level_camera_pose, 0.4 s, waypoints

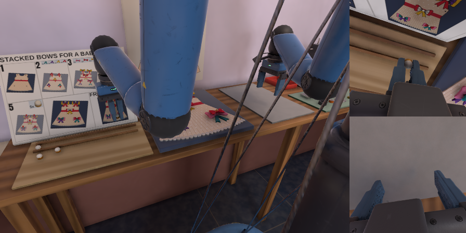R 422 320 802, 0 100 0, 36 0 -93, 94. L -203 326 571, 0 100 0, 88 0 48, 13. Base. Camera 389, 0 50 87, 100 1 0
R605580450500600500536500407094 L449581393500600500588500548013 B500500500

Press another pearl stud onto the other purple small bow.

R606580450500600500536500407094 L475581419501600500588499548000
